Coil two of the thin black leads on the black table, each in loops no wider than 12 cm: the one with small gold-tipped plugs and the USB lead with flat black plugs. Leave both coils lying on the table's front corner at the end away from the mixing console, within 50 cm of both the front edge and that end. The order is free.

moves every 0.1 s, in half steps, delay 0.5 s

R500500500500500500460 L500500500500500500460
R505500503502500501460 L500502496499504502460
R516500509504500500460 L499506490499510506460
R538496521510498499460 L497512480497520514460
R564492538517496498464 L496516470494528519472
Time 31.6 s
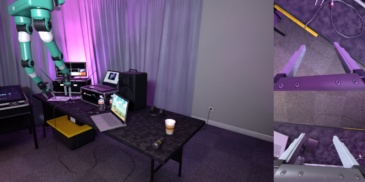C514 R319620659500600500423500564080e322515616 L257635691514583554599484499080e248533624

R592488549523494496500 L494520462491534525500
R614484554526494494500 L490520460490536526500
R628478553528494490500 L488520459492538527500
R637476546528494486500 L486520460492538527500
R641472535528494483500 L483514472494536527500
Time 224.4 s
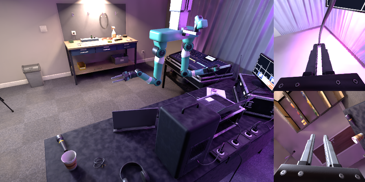C531 R450657557408514464534576444024e556679599 L739638609559448438572500569009e643679653

R500446500e500446500 L500448500e500446500
R500446500e500446500 L500446500e500446500
R500446500e500446500 L500446500e500446500
R500448500e502446500 L500446500e500446500
R500446500e500446500 L500446500e500446500
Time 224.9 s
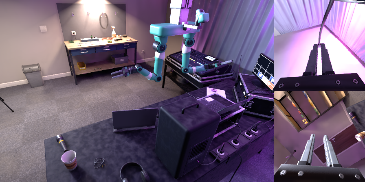C531 R450645557408514464534576444024e556665599 L739625609559448438572500569009e643665653

R500448500e502446500 L500446500e500446500
R500444500e500446500 L500446500e500446500
R500448500e502446500 L500448500e500446500
R500446500e500446500 L500446500e500446500
R500446500e500446500 L500446500e500446500
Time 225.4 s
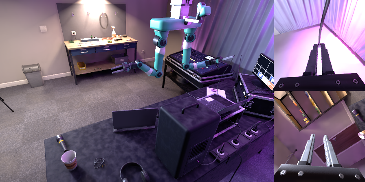C531 R450634557408514464534576444024e556654599 L739614609559448438572500569009e643654653

R500446500e500446500 L500446500e500446500
R500444500e500446500 L500444500e500446500
R500448500e502446500 L500446500e500446500
R500448500e502446500 L500448500e500446500
R500448500e500446500 L500448500e500446500
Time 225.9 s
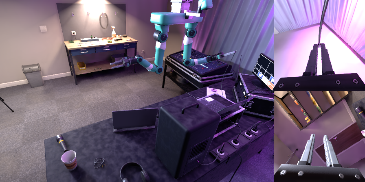C531 R450623557408514464534576444024e556645599 L739604609559448438572500569009e643645653

R500446500e500446500 L500448500e500446500
R500446500e500446500 L500446500e500446500
R500448500e502446500 L500448500e500446500
R500454500e504446502 L500452500e498446500
R500462500e508450503 L500462500e498450500
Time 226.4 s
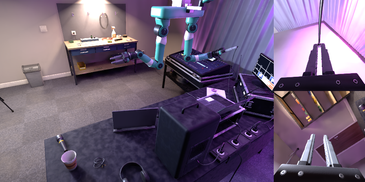C531 R450611557408514464534576444024e556632599 L739592609559448438572500569009e643631653

R500472500e506462503 L500472500e498462500
R500482500e504476500 L500482500e498476500
hold
R500494500
hold
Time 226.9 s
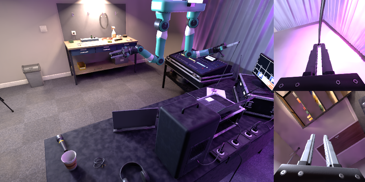C531 R450600557408514464533576444024e557620599 L739581609559448438572500569009e643620653

hold
hold
hold
hold
hold
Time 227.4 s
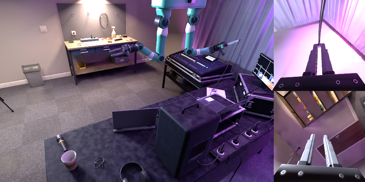C531 R450598557408514464534576444024e557617599 L739578609559448438572500569009e642617653

hold
hold
hold
hold
hold
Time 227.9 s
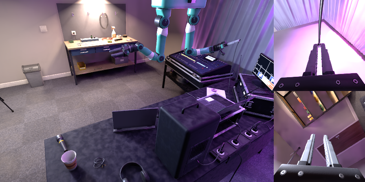C531 R450598557408514464534576444024e557617599 L739578609559448438572500569009e642617653

hold
hold
hold
hold
hold
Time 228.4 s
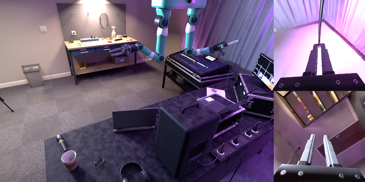C531 R450597557408514464534576444024e557617599 L739578609559448438572500569009e642617653

R498498498504500502500 L491498491500502500500
R497496496507498505500 L478498479498504498500
R493490491517496508500 L455498458497510496500
R492486487527494513500 L431500439497514494500
R490482481534492518500 L405498424495518493500
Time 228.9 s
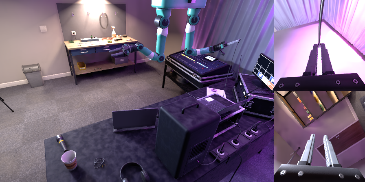C531 R450597557408514464534576444024e557617599 L739578609559448438572500569009e642617653

R489480478538490521500 L387498417495522493500
R487478476540490521500 L375498420495524493500
R487478476541490523500 L368498427495524495500
R489478476541492523500 L363498436495526495500
R489478476541492523500 L360500446496526498500
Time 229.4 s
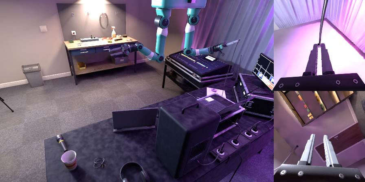C531 R449596556408513463530583453024e555617598 L731578602554445436576499565009e637617654

R489476476541492523500 L354500455496526498500
R489476474541492525500 L351502465498528500500
R489476474541492525500 L350502475500530500500
R491476475541492525500 L349504485504532500500
R491476477541492525500 L348502491504534500500
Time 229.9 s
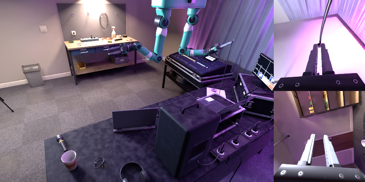C531 R446591551409509460518597481024e550617596 L705577586542441431585499552009e626616661

R491474477541494525500 L347502495504538500500
R491474475541494525500 L349500497500544500500
R491474475541494525500 L351498501498548498500
R493474475541494527500 L352496510498550498500
R493474475541496527500 L354496520498550498500
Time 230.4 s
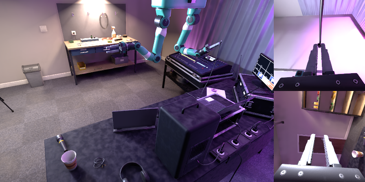C531 R444586546410505457500599512024e546617594 L674578580527441424594500534009e622611678

R493476477537496525500 L359496531498550500500
R495478479533496522500 L364498539498550500500
R496482483526496517500 L371500548500550498500
R498488488519498512500 L378502553500552498500
L388504558502552498500
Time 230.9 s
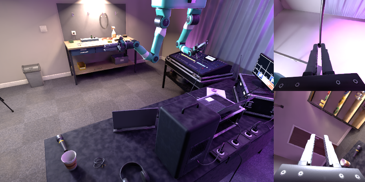C531 R442581540411501454481590540024e541616591 L644578580503442419600500504009e634607691

L393506563502550498500
L401508568502550498500
L406510573502550498500
L414510578502552496500
L421510583502552496500
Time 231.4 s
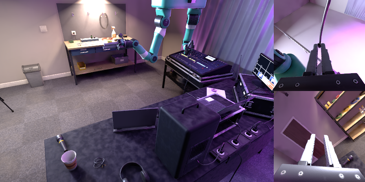C531 R441577537412499452469577556024e538615589 L620578588478442422596500472009e649605694

L428510588500550496500
L434510592500550498500
L442510595500550498500
L449510598502550496500
L458508593500548496500
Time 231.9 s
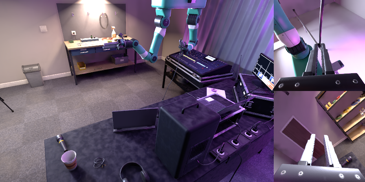C531 R441577537412499452468575557024e538615589 L598580603449444435578500438009e668602689

L469506587500542496500
L478504566500532498500
L486504547500522498500
L493502525500512500500
hold
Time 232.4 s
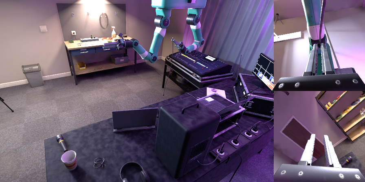C531 R441577537412499452468575557024e538615589 L587582619430446453555500417009e679600681

hold
hold
hold
hold
hold
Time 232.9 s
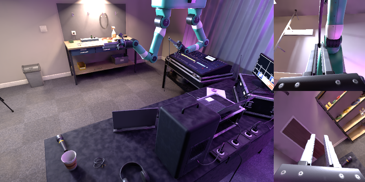C531 R441577537412499452468576557024e538615589 L582583632421447469536500407009e685598672

R498500500
hold
hold
hold
hold
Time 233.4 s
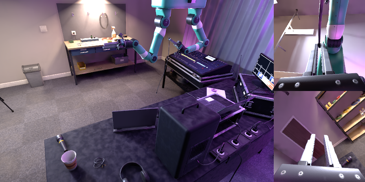C531 R441577537412499452468576557024e538615589 L582583632421447470535500406009e686598672

hold
hold
hold
hold
hold
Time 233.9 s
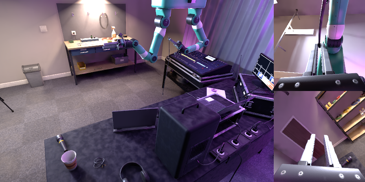C531 R441577537412499452468576557024e538615589 L582583632421447470535500406009e686598672

hold
hold
hold
hold
hold
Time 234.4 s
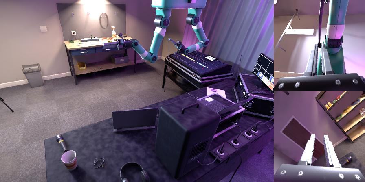C531 R441577537412499452468576557024e538615589 L582583632421447470535500406009e686598672

hold
hold
hold
hold
hold
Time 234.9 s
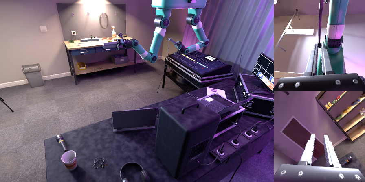C531 R441577537412499452468576557024e538615589 L582583632421447470535500406009e686598672

hold
hold
hold
hold
hold
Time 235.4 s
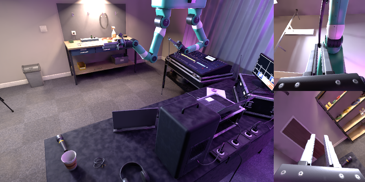C531 R441577537412499452468576557024e538615589 L582583632421447470535500406009e686598672

hold
hold
hold
hold
hold
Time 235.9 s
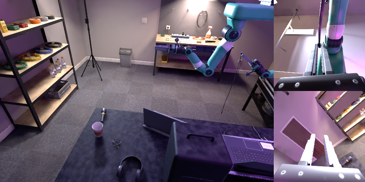C534 R540601553401499513508576565024e649639538 L710607547418447523473500404009e817622518

hold
hold
hold
hold
B500499500
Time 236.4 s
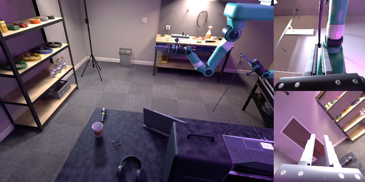C534 R540601553401499513508576565024e649639538 L710607547418447523473500404009e817622518

B499497500
B498493501
B498487501
B497482502
B496478502
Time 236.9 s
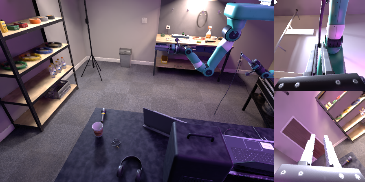C534 R540601553401499513508576565024e649639538 L710607547418447523473500404009e817622518

B494474503
B493469503
B493464503
B492460504
B491457504
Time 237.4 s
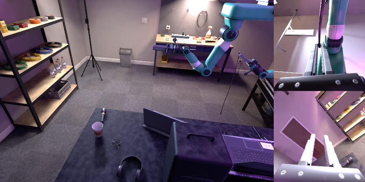C534 R533601553401498513507576565024e642639539 L704607548418447522474500404009e809622520

B491453505
B490449505
B489446505
B489443505
B488440506
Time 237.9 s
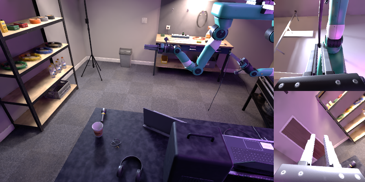C534 R517601555401498512507576565024e626639542 L688607552418447521475500403009e795622525

B488437506
B487435506
B487433507
B486431507
B486429507
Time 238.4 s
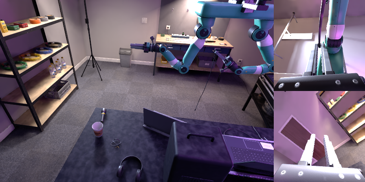C534 R489601558401498510505575565024e598639547 L660607558418447520477500403009e767622533

B486428507
B486428507
B485427507
B485426507
B486426507
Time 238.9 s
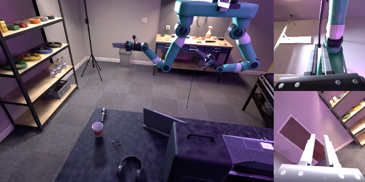C534 R453601561400498508504576565024e563639553 L623607565417447518479500402009e731622542

B486427507
B486428507
B486429507
B486430507
B486431507
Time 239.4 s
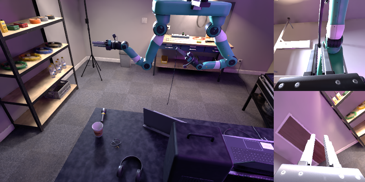C534 R413601564400498505502575566024e523639558 L583607572417447516482500402009e692622552

B486433507
B487436506
B488438506
B489441506
B489444505
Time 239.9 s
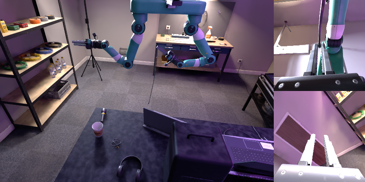C534 R369601565400498502500576566024e476639563 L539607578416447513484500401009e645622562

B489447505
B490450505
B491454505
B492458504
B492462503
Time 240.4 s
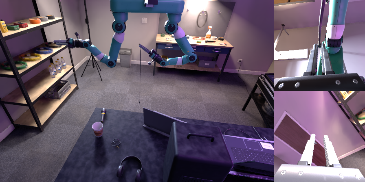C534 R338601565400498500499576566024e448639565 L508607582416447511487500401009e617622568

B493466503
B494471503
B495475503
B496480502
B497484501
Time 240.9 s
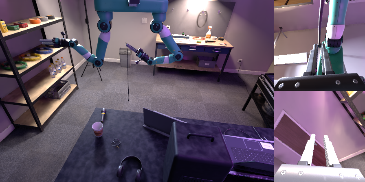C534 R311601564400498498498575566024e421639566 L481607585416447510488500401009e590622572

B498489501
B498494501
hold
hold
hold
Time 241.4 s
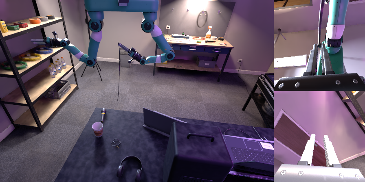C534 R295601564400498497497576565024e404639567 L464607586416447509489500401009e573622575

hold
hold
hold
hold
hold
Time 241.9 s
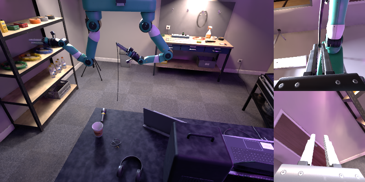C534 R293601564400499497497576565024e403639567 L462607586416447509490500401009e572622575

R500502500 L500502500
R500510500e500510500 L500510500e500512500
R500526500e500526500 L500524500e500526500
R500542500e500542500 L500540500e500542500
R500554500e503552501 L500554500e498552501
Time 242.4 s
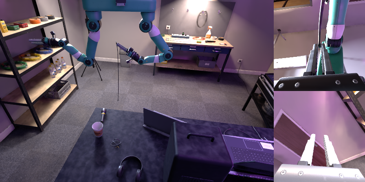C534 R293601564400499497497576565024e403639567 L462607586416447509490500401009e572622575

R500564500e507556501 L500564500e498556501
R500564500e507556501 L500566500e496558500
R500560500e504554500 L500562500e497556499
R500554500e500554500 L500552500e500554500
R500554500e500554500 L500554500e500554500
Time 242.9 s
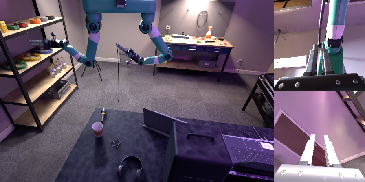C534 R293606564400499497497576565024e403644567 L462611586416447509490500401009e572628575

R500554500e500554500 L500554500e500554500
R500554500e500554500 L500554500e500554500
R500552500e500554500 L500552500e500554500
R500552500e500554500 L500552500e500554500
R500554500e500554500 L500552500e500554500
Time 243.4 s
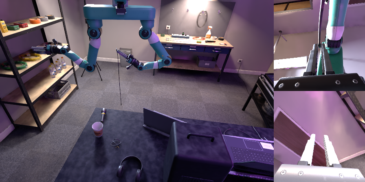C534 R293617564400498497497576565024e404654567 L462623586416447509490500401009e571637575

R500554500e500554500 L500552500e500554500
R500550500e497554499 L500550500e500554500
R500540500e491552500 L500542500e504552500
R500526500e491538500 L500528500e504538500
hold
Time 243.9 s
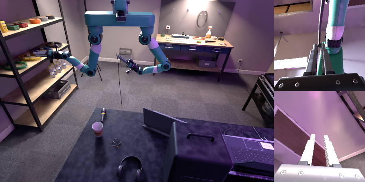C534 R293629564400498497497576565024e404665567 L462634586416447509490500401009e571648575

hold
hold
hold
hold
hold
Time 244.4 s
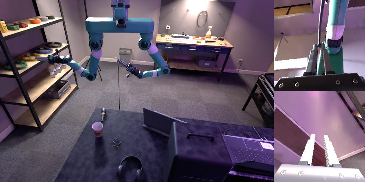C534 R293638564400499497497576565024e403676567 L462644586416447509490500401009e572660575

hold
hold
R500504488500498500500 L495512498500498496500
R502508474499494498500 L488530495500496491500
R506518444500488496500 L477564488499494482500
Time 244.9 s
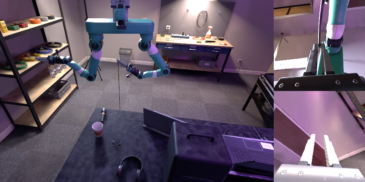C534 R293639564400498497497576565024e403676567 L462644586416447509490500401009e572660575

R511524416502480495500 L468596483499492473500
R519532389501474493500 L463622479498490464500
R525538372501470493500 L465638478498490460500e482514505
R534540363502468492500 L470646478499490457500e481514499
R543542362502468492500 L476646477499488457500e480514497
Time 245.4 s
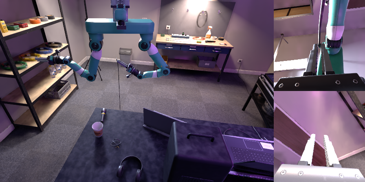C534 R293639561400499495496576565024e403677567 L461647586414450508491500400009e571660574

R548542364502468492500 L480632468499484462500e480514502
R554542367502466492500 L484614454500480468500e481514506
R563542369502466492500 L488586433503470476500e482514508
R569542373504466491500 L491566418505462481500e483514510
R576542378504466491500 L496554406505458484500e483514510
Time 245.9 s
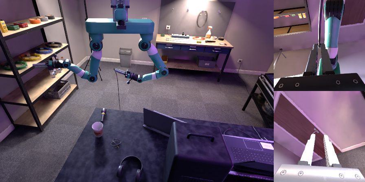C534 R298646537403504477488575565024e407677564 L454673582404473502498501400009e567663576

R581542382505466493500 L501554403506456483500e481514511
R587542385505466493500 L507556405505456481500
R594542389505466493500 L513562408506456478500
R599542395505464493500 L518568412508458477500
R605542401505464493500 L520572416510458476500
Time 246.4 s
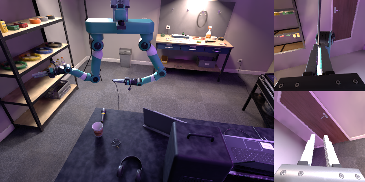C534 R310655510411510455477575562024e412678563 L451693570402492483517501401009e563667578

R611542407505464493500 L522572417512458480500
R614540412505464493500 L526572419514458481500
R619542418508464493500 L530570422515458482500
R623542425508464493500 L532570425515456482500
R627542432509464495500 L535572430515456482500
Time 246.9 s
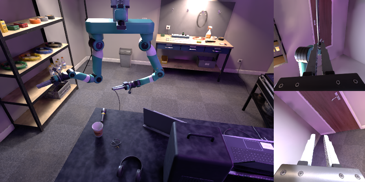C534 R329664487425517436467574558024e417679563 L453706551411507455546501411009e558669580

R630542437509464495500 L538576436517458481500
R632544445509464495500 L540582441520460482500
R636544452509464495500 L540588444520460482500
R636548461509464495500 L537592447524460485500
R636552468511464496500 L535596448524460486500
